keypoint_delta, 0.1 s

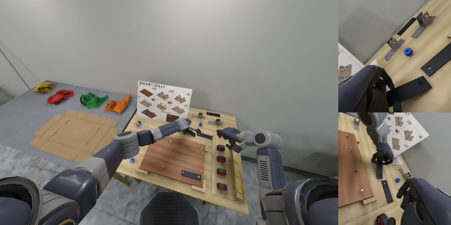R 306 597 297, -1 100 0, -42 0 91, 27, tips 16 18 107, 16 76 107, 6 44 74, -10 40 66, -22 39 59. L 128 726 460, 0 100 1, -44 1 -90, 16, tips 17 -25 107, 17 -67 108, 6 -44 66, -10 -42 59, -22 -41 54. Base. Head 0 49. Camera 757, 0 75 66, 100 0 0

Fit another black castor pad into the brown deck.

R500500500502500496498500504t500500500i500500500m500500500r500500500l500500499 L489482489505500513498500483t500489496i502512495m500499498r499500498l500500500 B500500500 E500500
